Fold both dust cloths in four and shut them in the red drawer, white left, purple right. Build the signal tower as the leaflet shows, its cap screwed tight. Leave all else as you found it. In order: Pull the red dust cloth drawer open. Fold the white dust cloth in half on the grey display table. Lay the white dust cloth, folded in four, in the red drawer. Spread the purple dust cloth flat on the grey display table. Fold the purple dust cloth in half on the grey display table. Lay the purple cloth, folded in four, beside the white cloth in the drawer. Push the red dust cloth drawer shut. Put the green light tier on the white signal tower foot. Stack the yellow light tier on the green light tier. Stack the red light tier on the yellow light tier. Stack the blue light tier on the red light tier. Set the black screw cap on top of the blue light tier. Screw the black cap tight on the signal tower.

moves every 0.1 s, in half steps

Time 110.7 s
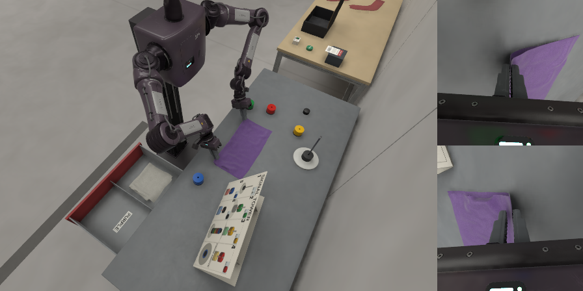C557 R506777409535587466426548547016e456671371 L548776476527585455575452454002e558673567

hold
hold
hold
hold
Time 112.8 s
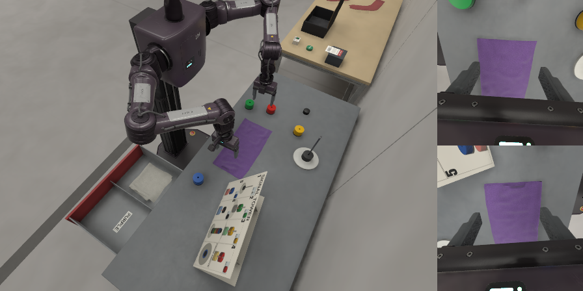C557 R517734393511599500416510553090e443648366 L567734473506599491585490448090e565646551

hold
hold
hold
hold
R515508510500486500470 L485510492502516498470
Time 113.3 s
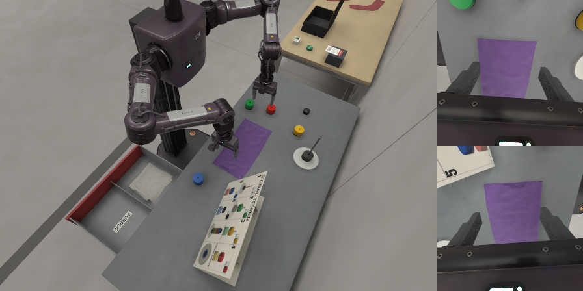C557 R517734393511599499416510553090e443648366 L567734473506599491585490448090e565646551

R529518521500470502500 L472520482503532496500
R541526524499462504500 L465526474503540494500
R546528527499458504500 L460528470505544493500
R548528532500456502500 L456528469505548493500e503500442
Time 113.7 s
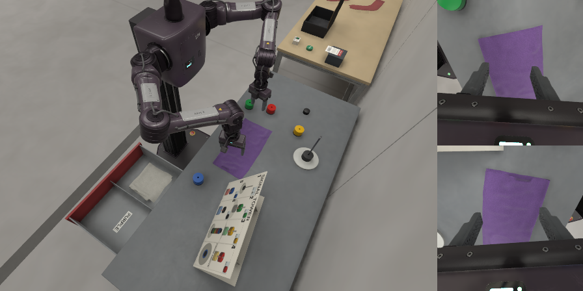C557 R526739398508600502404507528080e455649368 L560739467508599492566489425060e567648542

R546530531500454502500 L456528471505548493500
R544528531500454502500 L456528471503548490500
R548526530500454502500e568502531 L456528469503548492500
R548528530500456502500 L456528469505548493500
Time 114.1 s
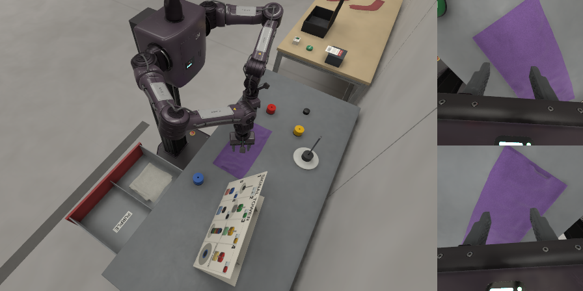C557 R536746405505600505400505492060e469651374 L550746460511599492533489406060e566649529

R548530530500456502500 L458528469505548493500
R546530529502454502500 L458530469505548493500
R546528529502454502500 L458530469503548492500
R544532529500456502500 L458532469503548492500
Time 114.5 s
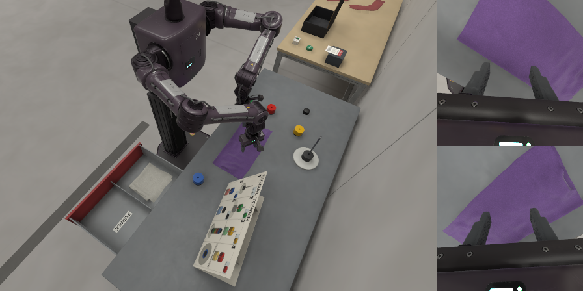C557 R547753411500600507409503458060e483653383 L541753452513599492495492400060e564652516

R544536531500456502500 L458536469505546493500
R542544533500454502500 L461546466505546493500
R537556534500456502500 L465556464503546492500e473522441
R529566535500462502500 L471566467503542494500
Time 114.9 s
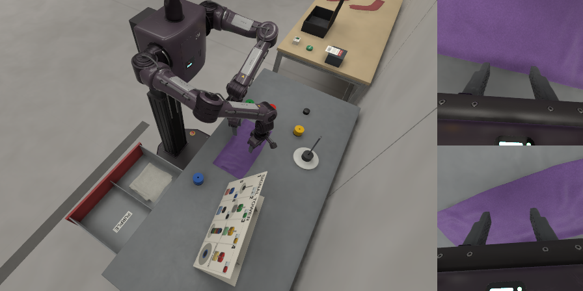C557 R557764418496600506429501430060e496659398 L533764445516598490460498409060e559656502

R519566531500468502500 L478566472503534494500
R511552522498480500500 L487552482501522496500
R504534511498490498500 L493534491500510498500
R499524504 L496526497500504500500
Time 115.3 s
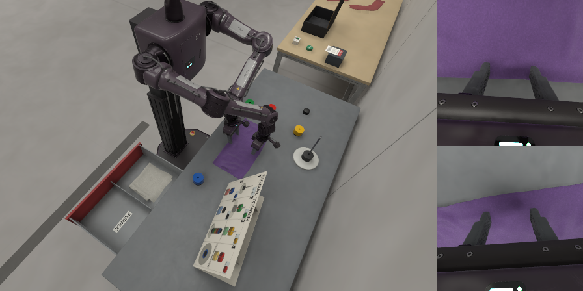C557 R560776423494600505442500419060e501667409 L530776440517598489444501417060e554663495

R497522504 L496524499
R498524502500500500500 L498522502
R498522502 L498520502
L498512502
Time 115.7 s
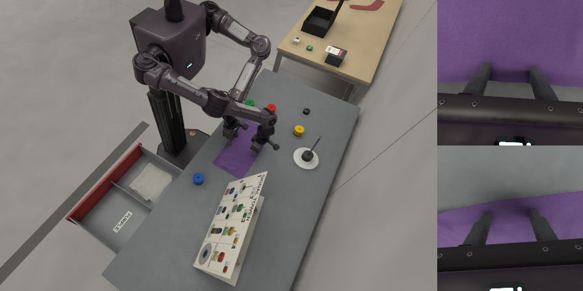C557 R561781423494600505442500419060e501671412 L530781440516598489443500418060e553666495

R496504501 L500506502
hold
hold
hold
R496504501500500500495 L500506502500500500495
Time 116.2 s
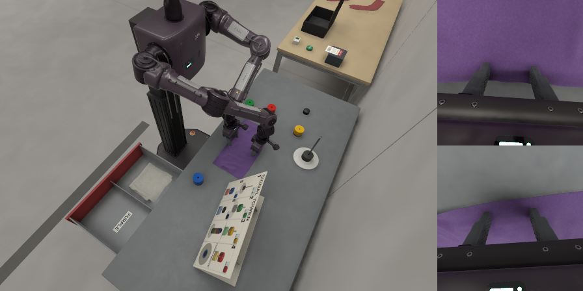C557 R560781423494600504442500419060e502671412 L530781440516598489443500418060e553666495

hold
hold
L500506502500500500495
hold
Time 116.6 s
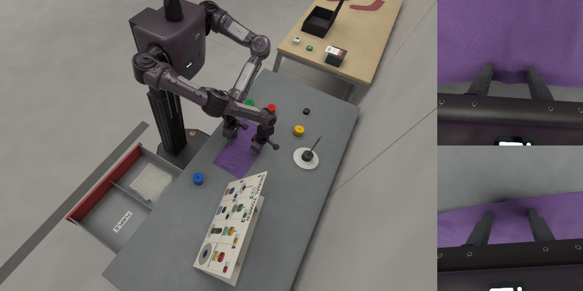C557 R560781423494600504442500419055e502671412 L530781440516598488443500418051e553666495

R496504501502500500495 L500506502500500500495
hold
R496504499500500502495 L500506502500498500495
hold
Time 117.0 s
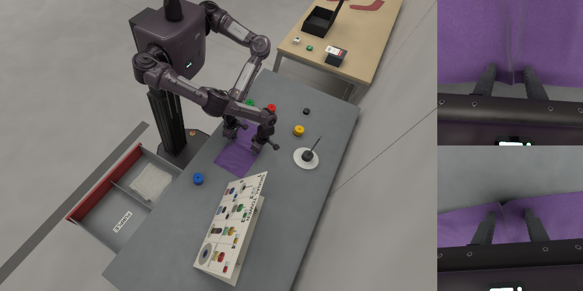C557 R561781423494600504442500418045e502671413 L530781440516598488443500418042e553666495

R496504501500500500495 L499506504500500500495
hold
R494504501500500500495 L500506502502500500495
hold
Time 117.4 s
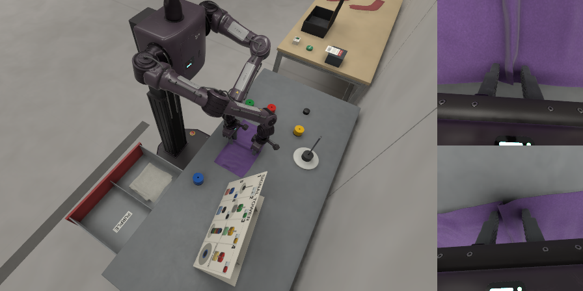C557 R561781423494600504442500418035e502671412 L530781440516598489443500418032e553666495

R496504501502500500495 L500506502500500500495
hold
R496504501500500502495 L501506504500498500495
hold
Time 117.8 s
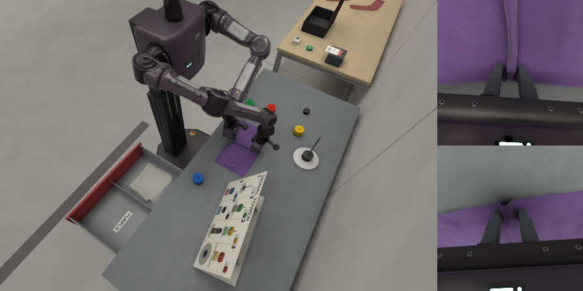C557 R561781423494600504442500418026e502671413 L530781440516598489443500418022e553666495

R496504501500500500495 L500506502500500500495
hold
R494504501500500500495 L500506502500500500495
hold
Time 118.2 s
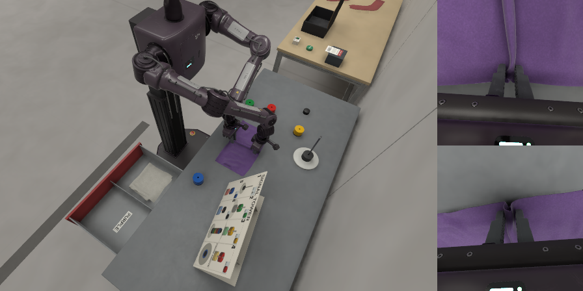C557 R560781423494600504442500418016e502671412 L530781440516598488443500418013e553666495

R496504499502500500495 L500506502500500500496
hold
R496504499500502502497 L500506502500498500497
hold
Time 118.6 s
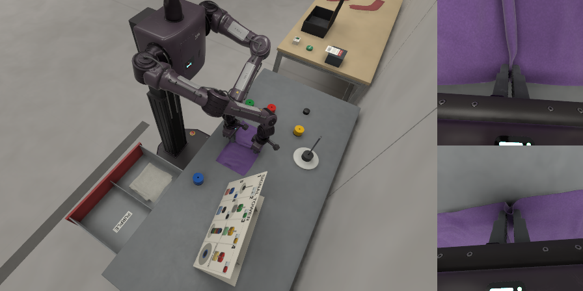C557 R561781423494600505442500419009e502671413 L530781440516598488443500418005e553666495

R494504499500500500497 L499506504502500500497
hold
R496504499500500500497
hold
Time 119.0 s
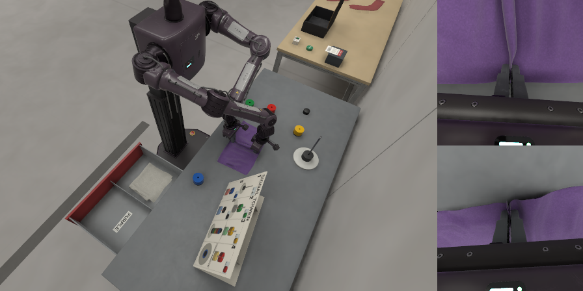C557 R560781423494600505442501418003e501671412 L530781440516598489443500418003e553666495

hold
L499506504500500500505
hold
R496504499500500500505
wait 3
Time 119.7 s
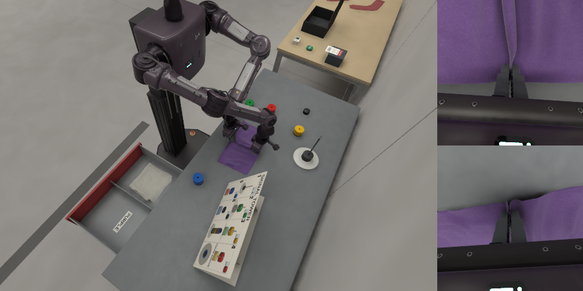C557 R560781423494600505442501418003e501671412 L530781440516598488443500418003e553666495

hold
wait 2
R496482499 L500482502
R496454499 L500456502
R496422499500504500500 L500422500e513448508
